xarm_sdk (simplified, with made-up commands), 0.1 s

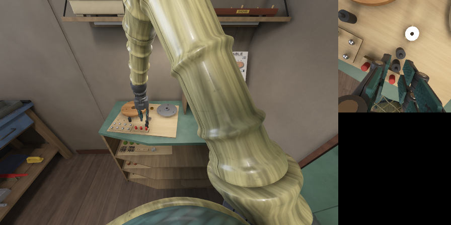R 726 -164 100, 0 0 -100, -38 -92 0, 25. Camera 126 -40 614, 69 -36 -63, -46 -89 0
arm.set_servo_cartesian([726.2, -164.3, 100.5, -180.0, 0.0, -22.4])
arm.set_gripper_position(188)

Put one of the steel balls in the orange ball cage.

arm.set_servo_cartesian([750.2, -121.0, 96.9, -179.4, 0.0, -23.6])
